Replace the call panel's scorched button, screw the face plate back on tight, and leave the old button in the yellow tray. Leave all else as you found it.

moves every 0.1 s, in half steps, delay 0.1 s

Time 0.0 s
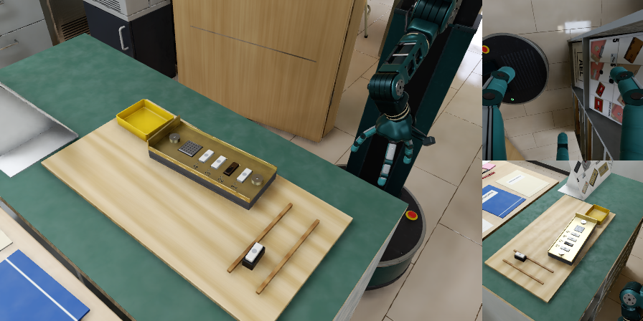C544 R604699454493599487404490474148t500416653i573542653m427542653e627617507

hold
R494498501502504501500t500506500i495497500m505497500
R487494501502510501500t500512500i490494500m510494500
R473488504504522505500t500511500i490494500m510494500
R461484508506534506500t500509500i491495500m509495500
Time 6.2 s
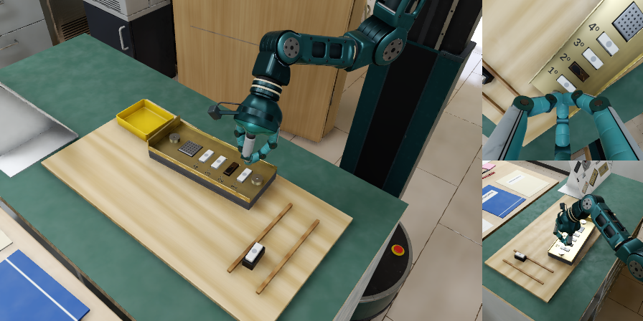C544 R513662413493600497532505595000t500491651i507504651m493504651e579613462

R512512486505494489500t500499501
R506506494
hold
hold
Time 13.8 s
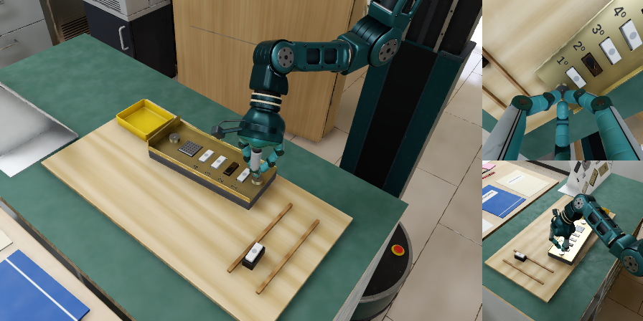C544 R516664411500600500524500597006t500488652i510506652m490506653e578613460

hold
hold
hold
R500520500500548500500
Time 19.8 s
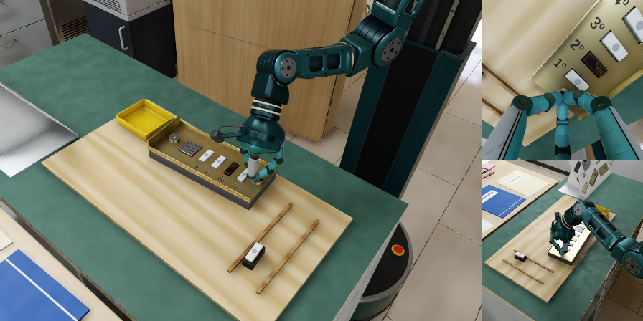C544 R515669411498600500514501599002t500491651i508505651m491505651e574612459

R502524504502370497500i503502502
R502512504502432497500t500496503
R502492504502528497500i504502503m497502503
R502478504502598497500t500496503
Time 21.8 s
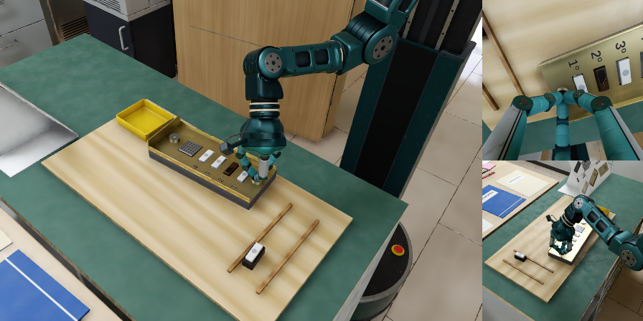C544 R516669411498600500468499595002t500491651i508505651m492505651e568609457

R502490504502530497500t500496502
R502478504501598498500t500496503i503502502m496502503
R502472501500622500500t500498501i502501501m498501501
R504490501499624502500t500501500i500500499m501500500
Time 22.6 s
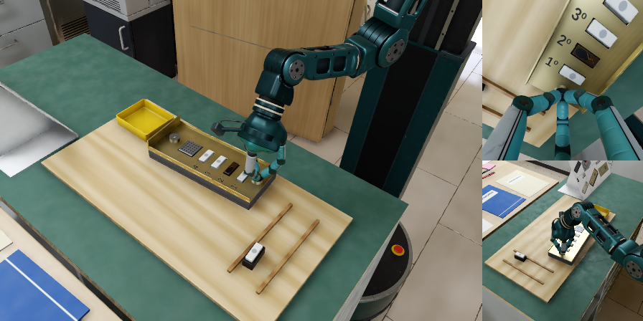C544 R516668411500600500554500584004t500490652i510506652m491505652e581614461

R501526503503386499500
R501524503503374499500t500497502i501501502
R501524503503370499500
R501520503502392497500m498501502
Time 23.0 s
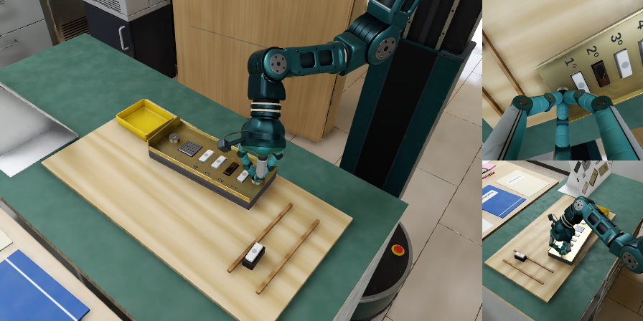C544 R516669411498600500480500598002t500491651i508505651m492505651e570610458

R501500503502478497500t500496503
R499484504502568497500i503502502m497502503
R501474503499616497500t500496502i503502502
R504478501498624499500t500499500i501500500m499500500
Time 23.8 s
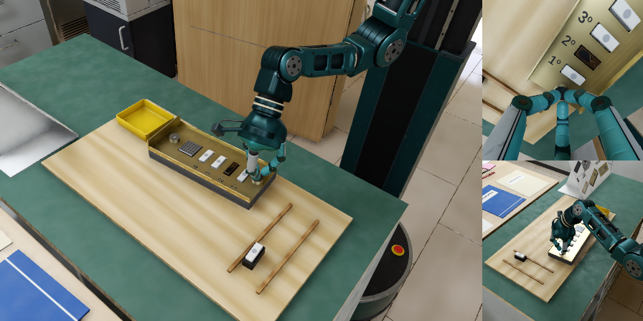C544 R516668411500600500556500583006t500489652i510506653m490506653e581614461

R501526503503398499500
R502526504501378498500
R502526504502370497500t500498501
R501526503504370498500
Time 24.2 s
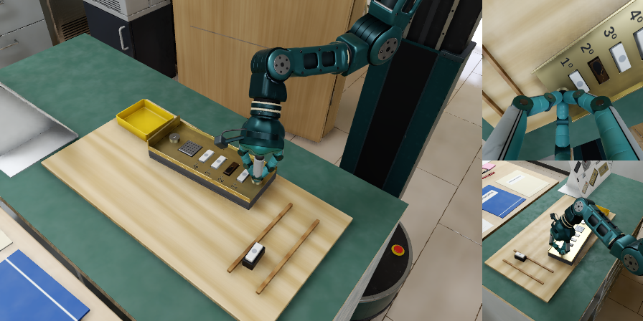C544 R516668411498600499491500600003t500490651i508505652m491505651e571610458

R501512503502430497500t500497502m498501502
R502490504501528496500i503502502m497502502
R502478504501598498500
R504472501500622500500i501501501m498501501
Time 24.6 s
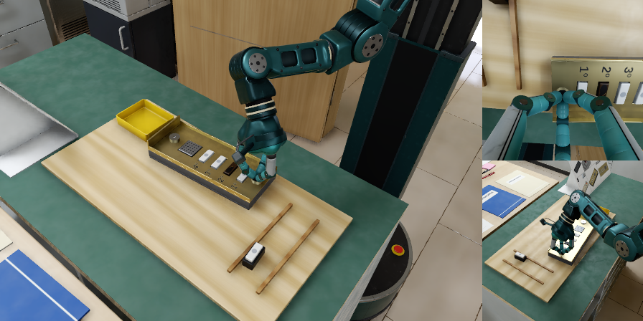C544 R516667411500600501471499596006t500488653i510506653m490506653e572611459

R504490501500624500500t500501500m501500500
R506520499499620502500i499499499
R502536497499576502500
R499534497499492502500
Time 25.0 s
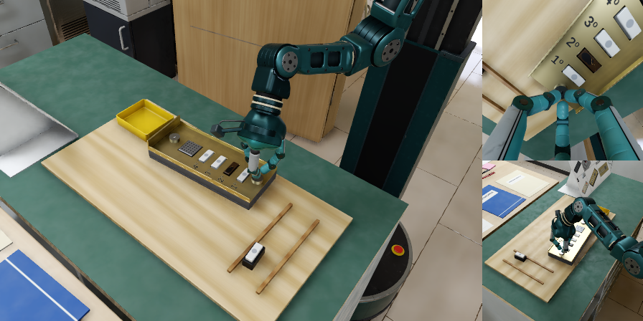C544 R516668412500600501552499586006t500489653i510506653m490506653e581614461

R497526501500420500500t500499500
R501526503501386498500t500497501
R502526504504374498500m498501501
R502524504504370498500t500496502i502501502m497502502
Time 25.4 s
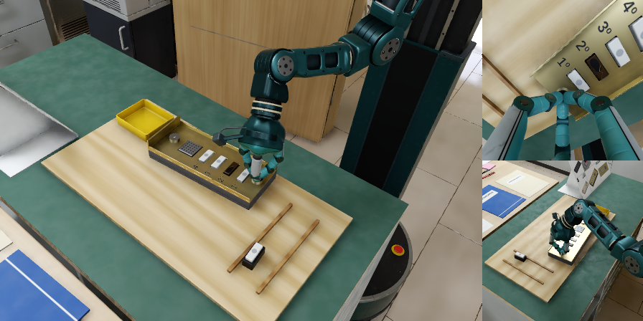C544 R516668411498600500502500600002t500491651i508505651m492505651e573611459

R502520504502392497500t500495502
R502502504501478496500t500495503
R502484504501568496500t500495503i504502503m496502503
R503474502501616498500
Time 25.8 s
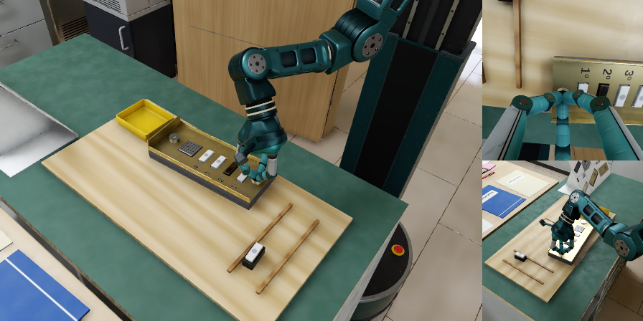C544 R516668411499600501461499592005t500489652i509505652m491505652e570610458

R503478499500624500500t500499500i501500500m499500500
R506504499499622502500t500502499m501499499
R504530498499608502500i499499499
R499536497499534502500
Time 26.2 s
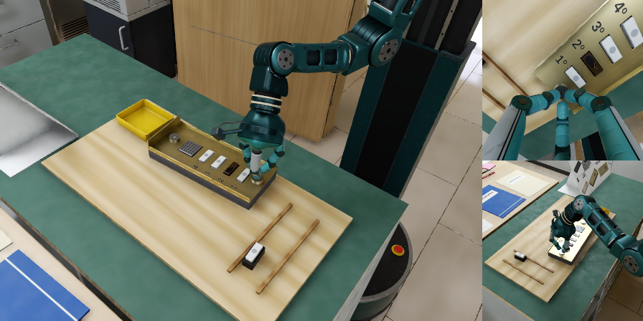C544 R516666412500600501544499590008t500487653i510506653m489506653e581614461

R498530499500452500500
R501526503501398498500
R502526504501378498500
R502526504501370498500i502501501
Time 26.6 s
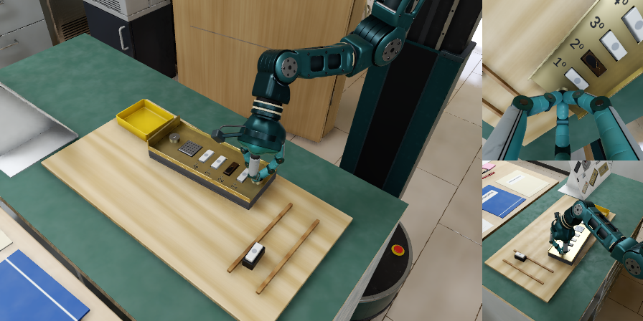C544 R516668411499600500513500599003t500490651i508505651m491505651e575612459

R501526503504370498500i503502502m498501502
R502512501502432497500t500497502
R502492504502528497500i504502502
R502478504501598498500t500496503m497502503
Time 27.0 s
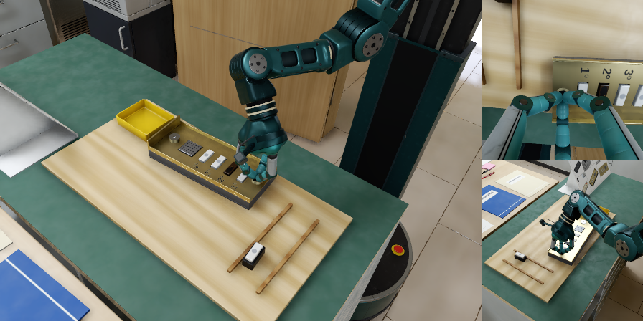C544 R516668411498600500454499589003t500490652i508505652m492505652e569609457

R504470501498622499500m498501501
R506474499497596501500t500501500i499500500m500500499
R504486498497548501500t500502499
hold
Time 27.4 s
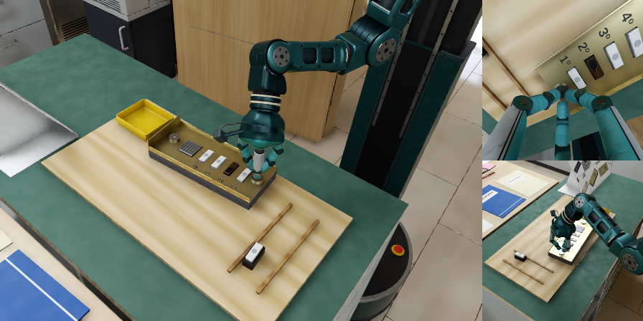C544 R516663412499600500523500597008t500487654i511506653m490506653e578613460

Rt500501499
hold
hold
R503522502501546498500
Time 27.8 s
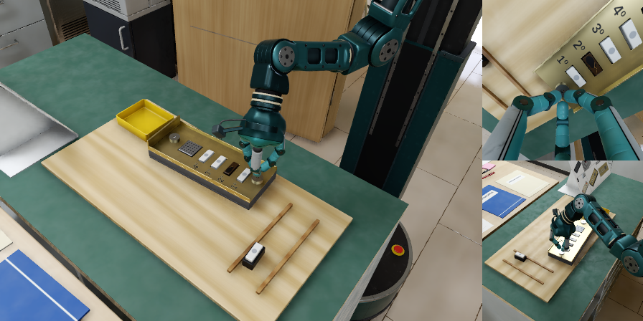C544 R516664411500600500524500597006t500489652i510506653m490506652e578613460

R503540502501584498500
R503542499500536500500
R499530497499450502500
R502526501500396500500
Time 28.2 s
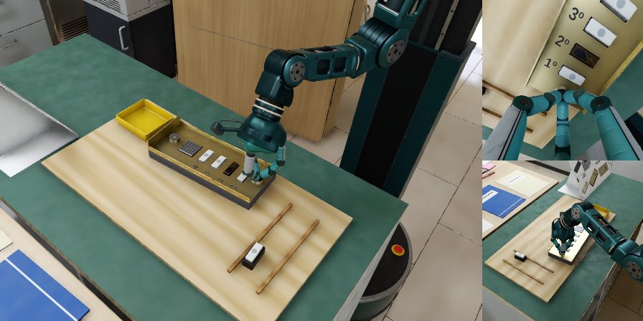C544 R516668411500600500548500588004t500490652i509505652m490506652e579613461

R502526501501378498500t500498501i502501501
R502526501502372497500t500497502m499501502
R502524501502372497500i503502502
R502510501502442497500t500496502
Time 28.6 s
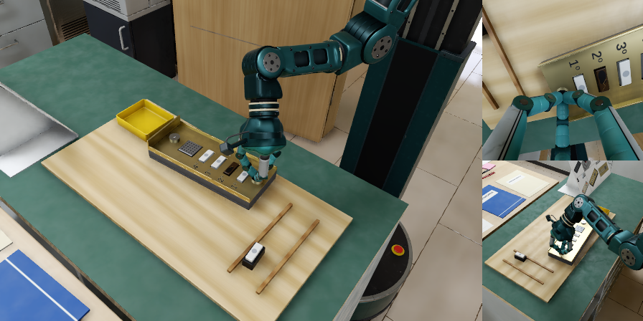C544 R516668411499600500466500594002t500491651i508504651m491505651e567608456

R501490503502538497500t500495503i504502503
R502478504501604498500t500495503m497502503
R503474502500624500500t500498501i502501501m499501501
R506494502499624502500t500501499i499500499
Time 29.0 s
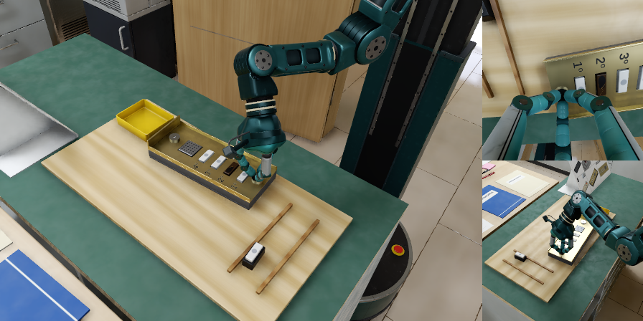C544 R516666411500600501494499600009t500487654i511506654m490506654e575612460

R504522498499620502500t500502499m501500499
R501536498499568502500
R497532498499482502500
R499526502502416501500
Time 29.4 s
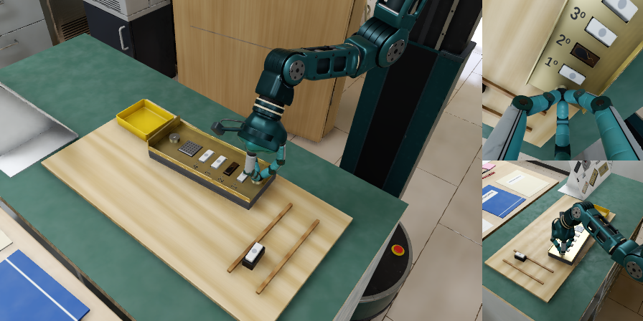C544 R516668411500600500553500585004t500490652i509505652m491505652e580613461

R501526503503384499500
R501526503504372498500t500497501
R501526503502370497500
R501520503502400497500i502501502m498501502
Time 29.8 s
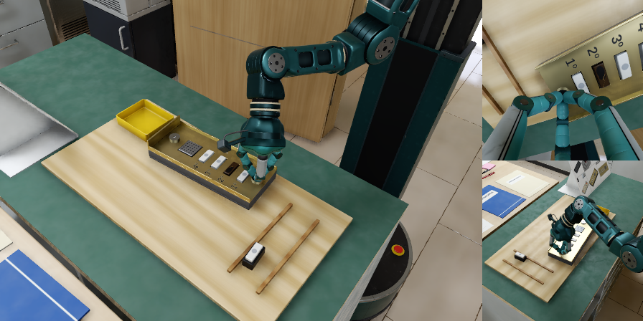C544 R516668411498600500477500597002t500491651i508505651m492505651e569609457

R501500503502488497500t500496502i503502502
R501482503501574498500m497502502
R503474502500618500500t500497502i504502502m497502502
R506480502500624500500t500501500i501500500m499500500
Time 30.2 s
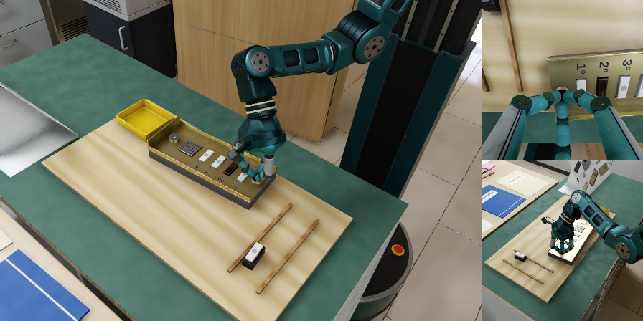C544 R515666411500600501483499599008t500487653i510506653m490506653e574611459

R506508502498622499500i499500500m501500500
R501532498499604502500i499499499m501499499
R499536497499526502500
R499528497500444500500
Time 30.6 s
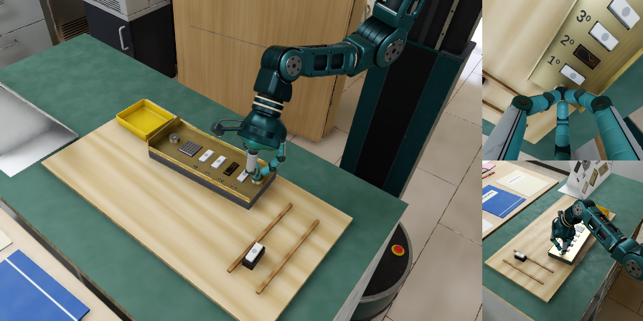C544 R516668411500600500556500583005t500489652i510506652m491505652e581614461

R501526503501394498500
R503526502503378499500
R503526502503372499500t500497502i502501502m498501502
R502524504502372497500
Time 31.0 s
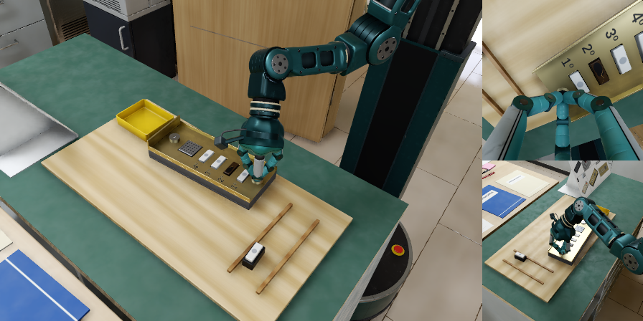C544 R516668411498600500489500599002t500491651i508505651m492505651e571610458

R502510504502440497500t500496503
R502490504502536497500i503502503m497502503
R502478504502602497500t500495503
R502474501499622497500i501501500m498501501
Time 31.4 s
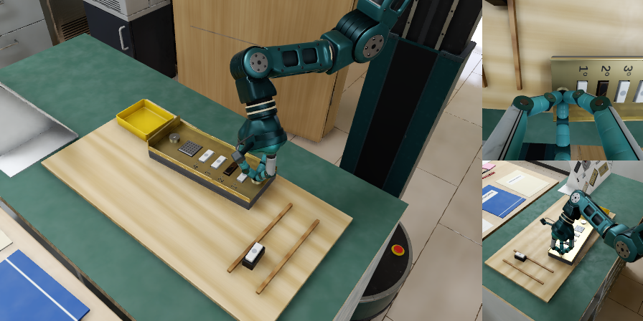C544 R516667411499600501473499596007t500488653i510506653m490506653e572611459

R504494501497624501500t500501499m500500499
R506522499499620502500i499499499m501499499
R502536497499568502500
R499532497500482500500
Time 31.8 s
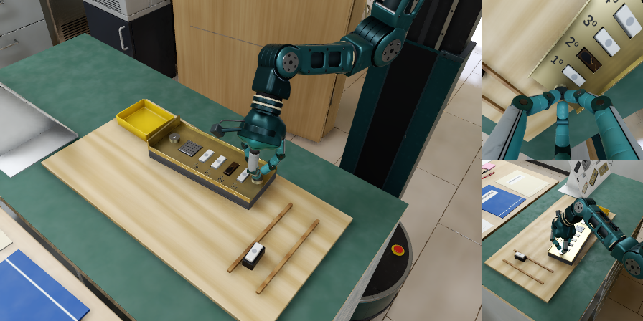C544 R516668412501600500553499585007t500488653i510506653m490506653e581614461

R500526500503416499500
R501526503503384499500
R501526503501374498500i502501501
R501526503502370497500m499501501
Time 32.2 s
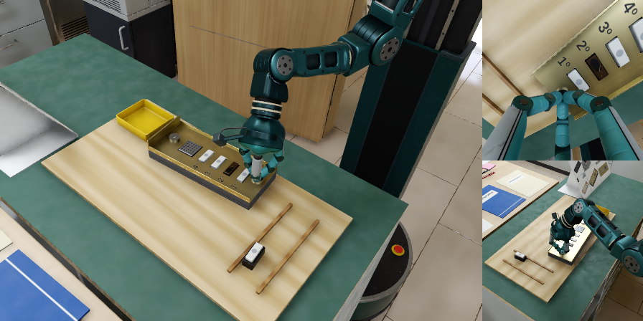C544 R516668411498600500500500600003t500490652i508505652m491505652e573611459

R501520503502398497500i503502502
R502500504502488497500t500497502m497501502
R502482504502574497500i504502502
R503474502501618498500t500497502
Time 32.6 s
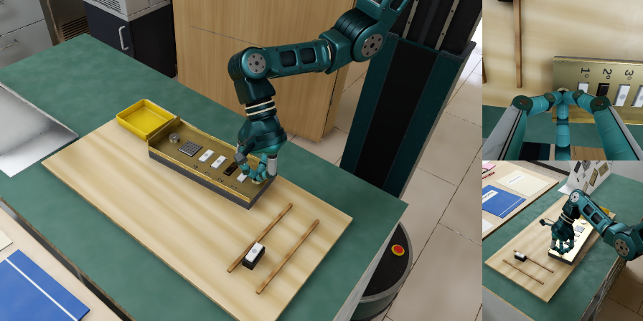C544 R516668411499600501463499593005t500489652i509505653m490506652e570610458

R504480501499624502500t500499500i501500500
R504510501499622502500t500501499i499499499m501500499
R501532498497602501500
R499536497499526502500
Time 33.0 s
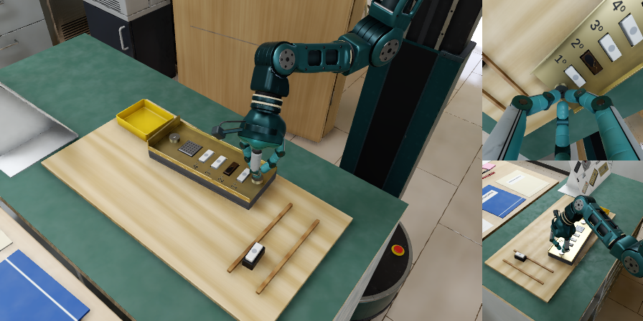C544 R516667412500600501546499589007t500488653i511506653m490506653e581614461

R499528497500444500500
R502526501503394499500
R503526502501378498500t500498502i502501502m499501502
R502526504502372497500t500497502
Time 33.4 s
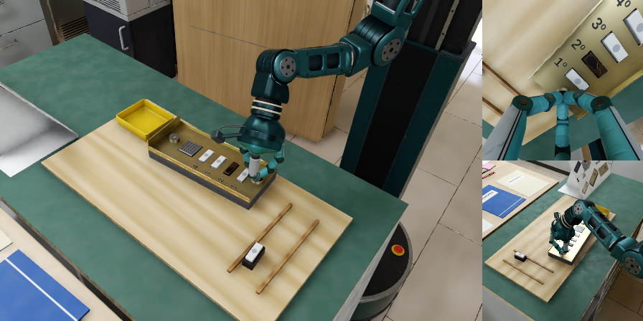C544 R516668411498600500511500599002t500491651i508505651m492505651e574611459

R502524504502372497500t500497503m498501503
R502510504502440497500t500496503i503502503
R502490504502536497500m497502503
R502478504502602497500i504502502
